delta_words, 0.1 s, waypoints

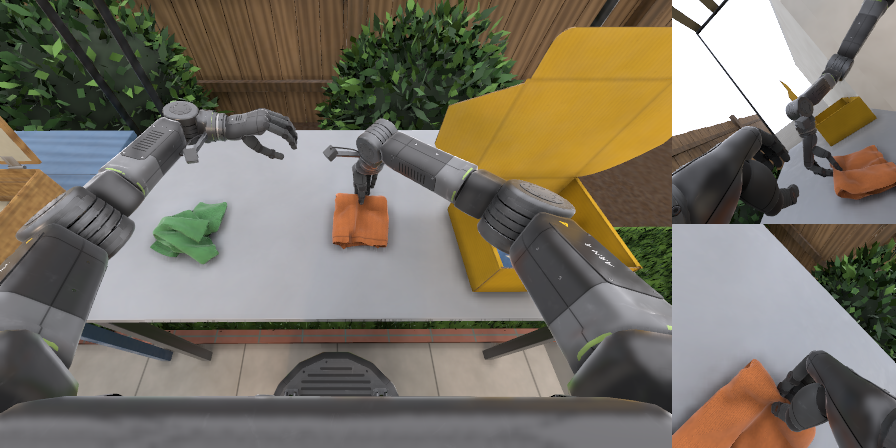R 70 587 497, 3 94 -34, -10 34 94, 1, tips 15 32 125, 22 49 125, 2 48 126, -12 71 122, -27 87 110. L -122 430 515, 67 74 6, -74 67 -7, 33, tips 15 -23 124, 21 -71 125, 4 -71 125, -12 -72 121, -28 -74 109. Base. Head 0 54. Camera 632, 0 82 57, 100 0 0

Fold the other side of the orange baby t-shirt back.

R up 8 near 2 tipnear 3 tipright 1 close 1t504535484i497481491m503490494r500513500l499508498 L right 0 tipaway 0 open 1t500499500i500500500m500500500r500500500l500500500 B500500500 E500499
